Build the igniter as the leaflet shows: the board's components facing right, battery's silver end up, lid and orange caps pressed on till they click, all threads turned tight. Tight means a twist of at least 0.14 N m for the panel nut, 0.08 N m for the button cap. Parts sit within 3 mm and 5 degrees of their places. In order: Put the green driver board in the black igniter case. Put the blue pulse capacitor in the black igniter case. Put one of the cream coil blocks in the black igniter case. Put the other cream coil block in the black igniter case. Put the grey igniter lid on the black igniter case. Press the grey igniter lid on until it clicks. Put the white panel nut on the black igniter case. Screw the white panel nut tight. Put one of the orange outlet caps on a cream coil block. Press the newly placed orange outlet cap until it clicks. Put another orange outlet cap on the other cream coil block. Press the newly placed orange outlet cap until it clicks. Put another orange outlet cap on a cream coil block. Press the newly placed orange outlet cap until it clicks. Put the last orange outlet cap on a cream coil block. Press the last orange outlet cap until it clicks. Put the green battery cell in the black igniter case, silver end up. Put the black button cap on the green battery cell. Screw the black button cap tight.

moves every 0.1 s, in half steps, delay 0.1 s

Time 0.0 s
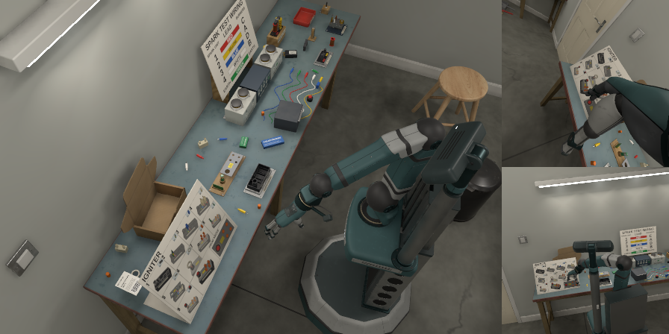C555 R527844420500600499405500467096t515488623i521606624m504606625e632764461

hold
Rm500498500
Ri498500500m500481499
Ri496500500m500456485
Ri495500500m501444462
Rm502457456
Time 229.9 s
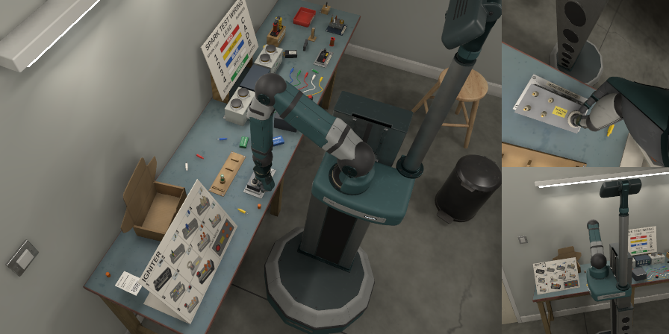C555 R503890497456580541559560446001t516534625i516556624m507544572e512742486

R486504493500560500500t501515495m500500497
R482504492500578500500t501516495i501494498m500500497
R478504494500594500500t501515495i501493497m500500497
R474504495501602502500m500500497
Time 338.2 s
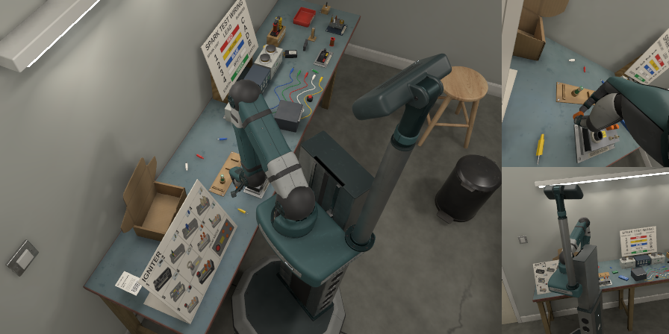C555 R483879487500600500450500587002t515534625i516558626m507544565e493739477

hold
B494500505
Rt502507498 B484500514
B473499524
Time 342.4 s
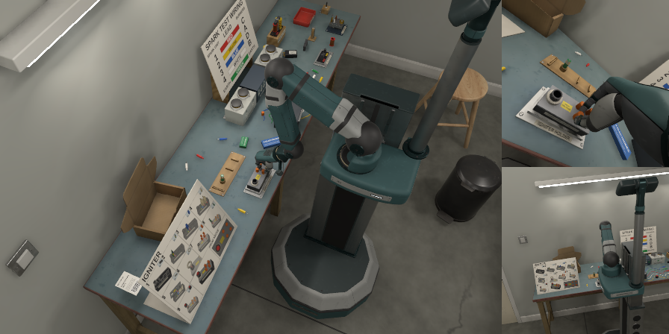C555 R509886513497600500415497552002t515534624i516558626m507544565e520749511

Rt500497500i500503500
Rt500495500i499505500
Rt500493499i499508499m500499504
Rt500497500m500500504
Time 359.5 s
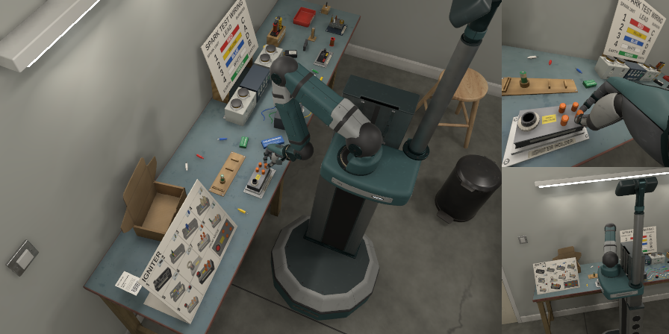C555 R513886519466593487456497590001t515536625i516560626m507544564e524756520

hold
hold
hold
hold
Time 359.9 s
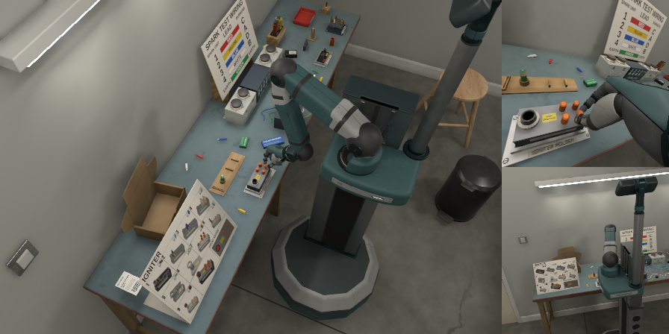C555 R513887519466593487456497590001t515536625i516560626m507544564e524757521

Rt501506498i501494498m500501500
Rt500502499i500498499m500501500
Rt500499500i500501500m500499500
Rt500497500i500503500m500499500
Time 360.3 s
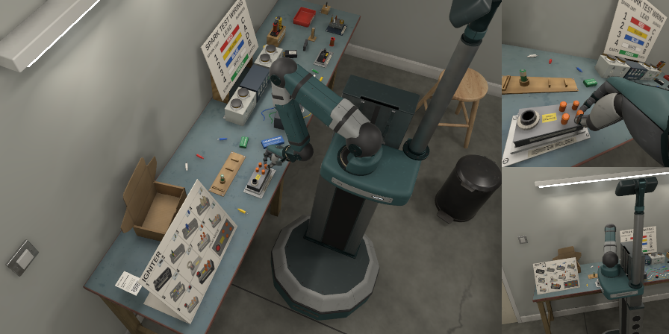C555 R513887519466593487456497590003t515535625i515561626m507544565e524757521

Rt500495500i499505500
Rt500492500i499507500m500501503
Rt500495500i499503500m500500504
Ri500501500
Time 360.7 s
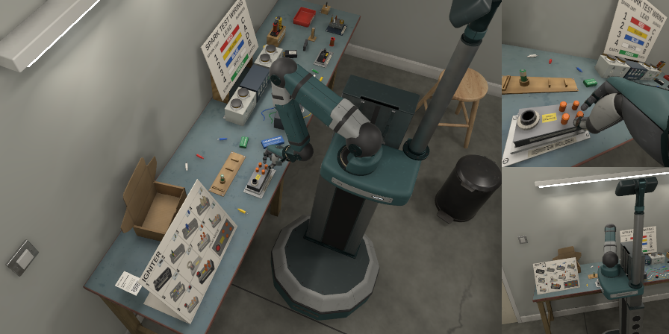C555 R513887519466593487456497590012t515528625i515567626m507544567e524757521

R502498499m500498505
R500492500
R500484500i500499500
R499484503m500500502
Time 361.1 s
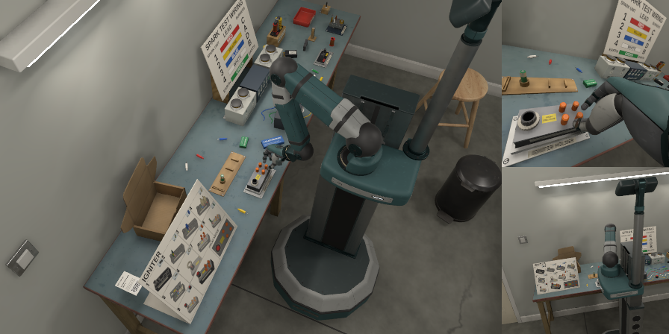C555 R513885519466593487456497590011t515528625i515566626m507542571e525755520

R497488503500500500500
Rt500501500
Rm499501501
hold
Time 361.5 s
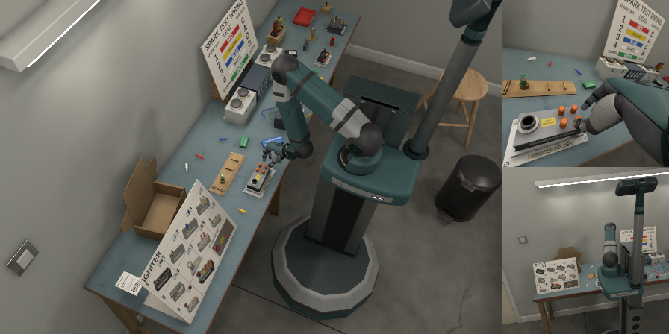C555 R513883520466593487456497590011t515528625i515566626m506542573e525753520

Rt500506500i501493500m500501502
hold
Rt500506500i501493500m500501501
Rt500506500i500494500
Rt500503499i500495499
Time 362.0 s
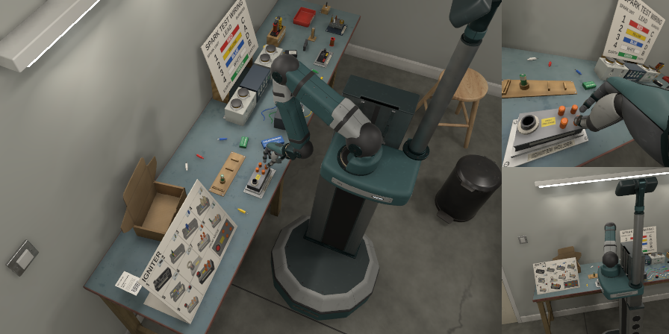C555 R513883520466593487456497590001t515535625i516558626m506543574e525753520

Rt501511497i502488496m500500498
R500502500t500502500i500499500m500500501
R500508500m500500501
R500512500i499503501m500500501
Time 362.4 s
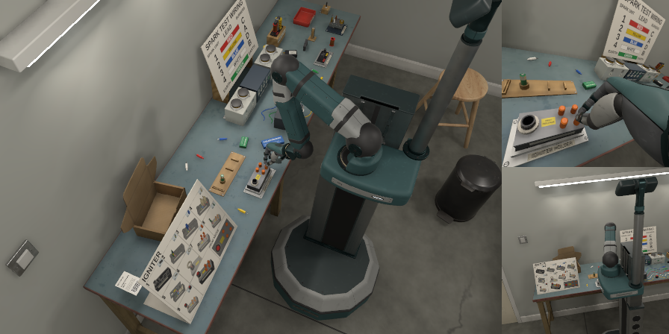C555 R513884520466593487456497590000t515539624i516554626m506543574e525754520

R500510500t500499500i500501500
R500506500
hold
Rt499499500
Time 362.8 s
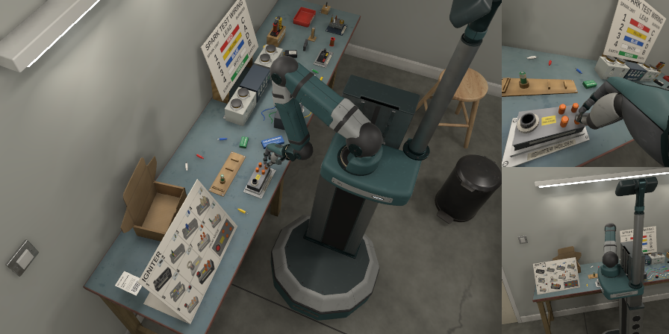C555 R513885520466593487456496590000t516539624i516555626m506543574e525755520

R500504500
hold
Rt498498501
R501506502
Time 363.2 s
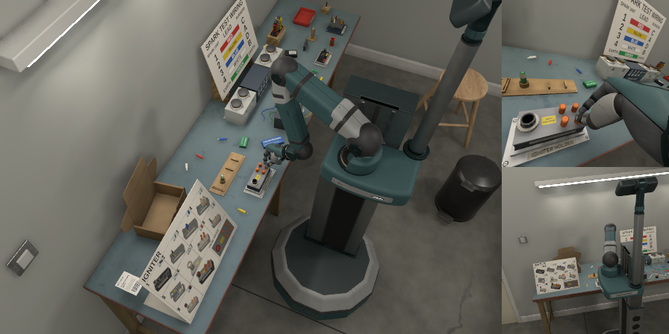C555 R513885520465593487456497590000t516539624i516555626m506543574e524755520

R501508502
R500510500
R500512500t497498500
R500514500
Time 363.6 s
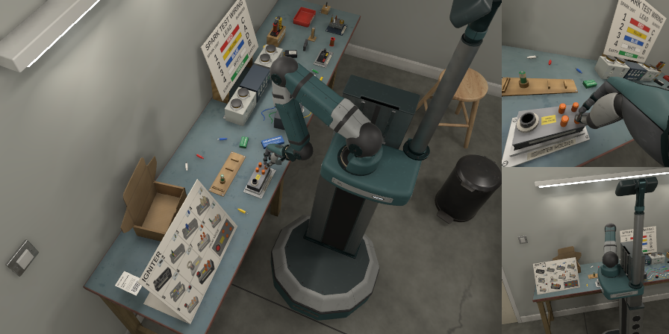C555 R513886520465593487456496590000t517540624i516556626m506543574e524756520

R500516500
R499518503t496497501
R499518503t495496501
hold
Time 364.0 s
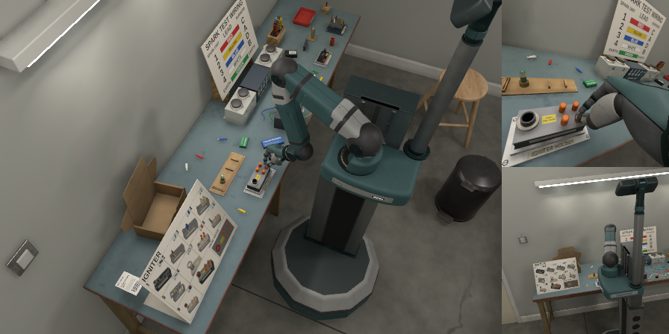C555 R513886519465593487456496590000t517540624i516556626m506543574e524756521

R499512503t494496501
R499502503t494495501i500499499
R499492503t494495501
R500484500t494496501
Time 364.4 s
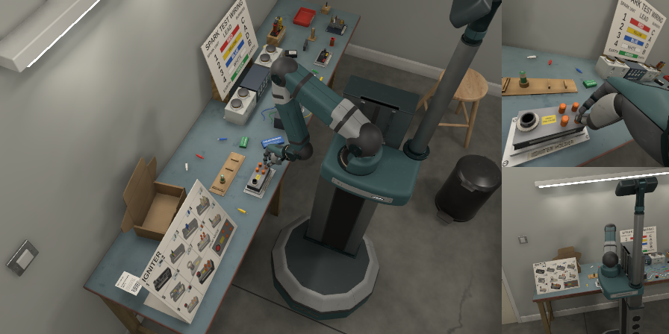C555 R513885520466593487456497590000t514537624i516555625m506543574e525755520

R502482499t496497501
Rt502501500
Rt504503500i500501501
hold
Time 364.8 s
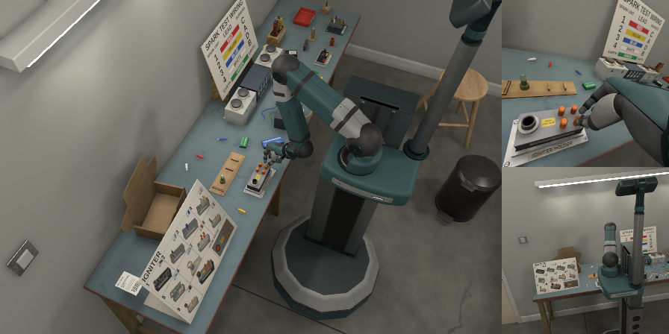C555 R513883520466593487456497590000t513536625i516555625m506544574e525752520

hold
R500508500t501501500
R500516500
R500514500
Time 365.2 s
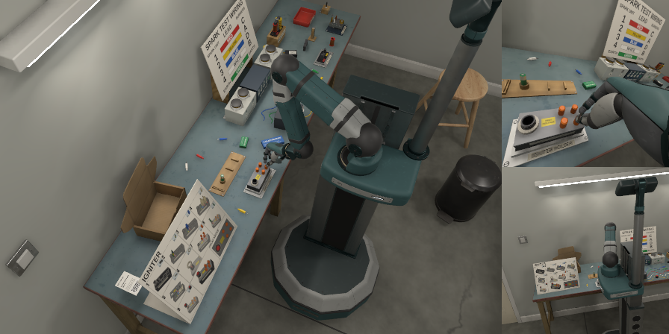C555 R513885520466593487456497590000t514538625i516556626m506543574e525754520

R500508500
R500506500
R500508500
R500508500
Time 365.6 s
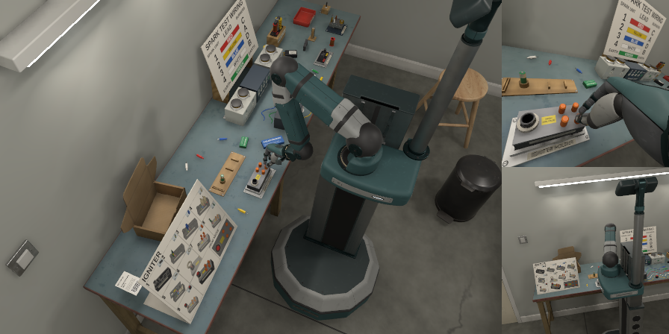C555 R513886520466593487456497590000t515538625i516556626m506543574e524756520

R500510500t500500499
R499512503
R499514503i500499500
R498516501t499499500
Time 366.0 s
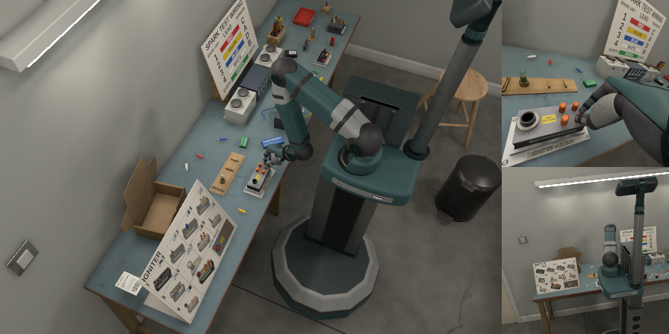C555 R513886520465593487456496590000t517538624i516556626m506543574e524756521

R498518501t498498500i500497499
Rt499503500i501494498m500500499
Rt499505499i501492497m500500497
R500506500
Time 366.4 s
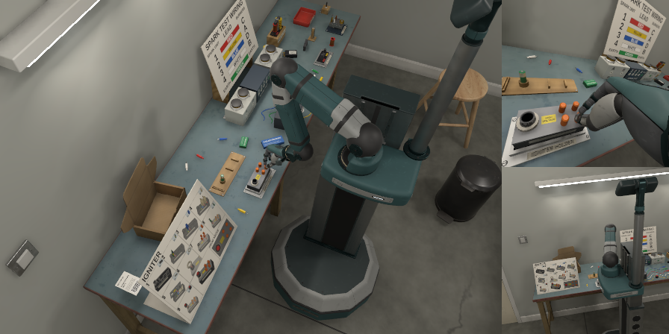C555 R513886520465593487456496590000t517538624i517555626m506544573e524757521

R500496500m500500497
R499486503m500500497
R501480502m500500497
R502484499t500504499m500500497
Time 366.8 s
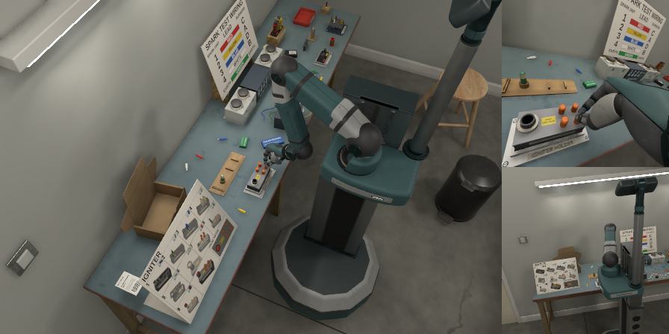C555 R513884520466593487456497590000t516540623i517552624m506544569e525753520

Rt500505498i501495498m500500497
Rt500506498i501494498m500500497
Rt499498501i499504501m500500506
R497500499502498499500t499491501i498511501
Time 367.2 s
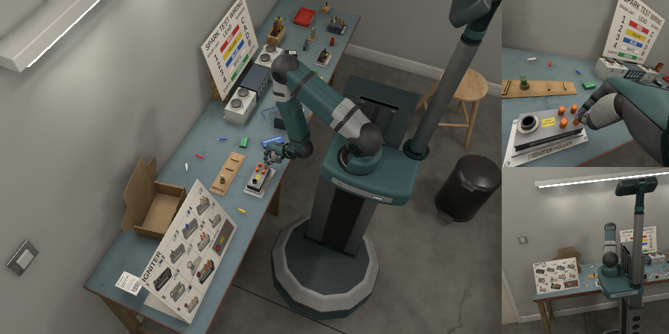C555 R513883520466593487456497590000t516540623i517552624m506543568e525752520

R479496496503490497500t499486501i498516501
R458492493506480493500t500488500
R443490488508472488500m500500501
R433488484510468487500
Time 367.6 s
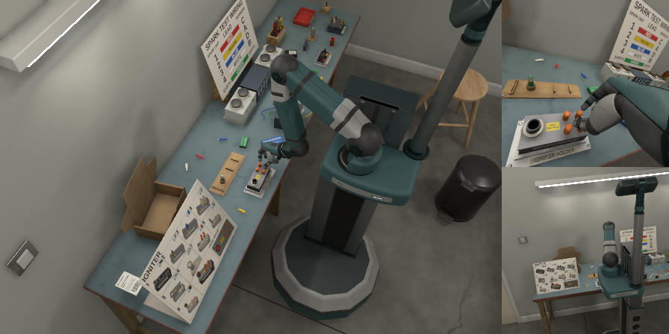C555 R506882518472595487445496583013t515527624i515567625m506544574e524748515

R426486483510466487500
R424486479510466487500
R424488479510466487500
R422488478512466487500
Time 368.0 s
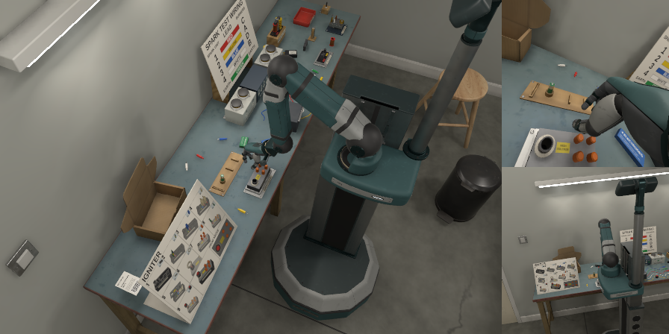C555 R491879515485598489425496566014t515526624i515567625m506544574e521741505

R420486479513466488500
R420486479513466488500
R419486477513466488500
R424488477511468491500
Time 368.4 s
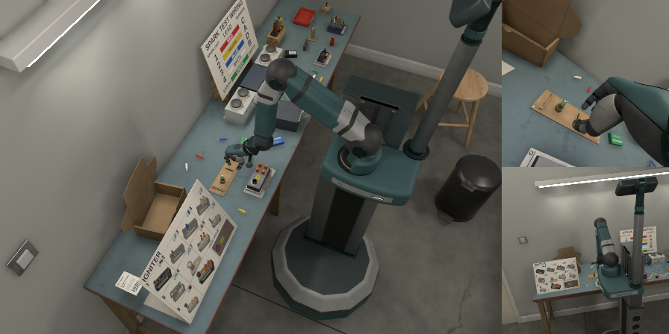C555 R474877511496600495411498545014t515526624i515567625m506544574e520738497

R441504483508476493500
R463522489505486496500
R483518494502492499500
hold
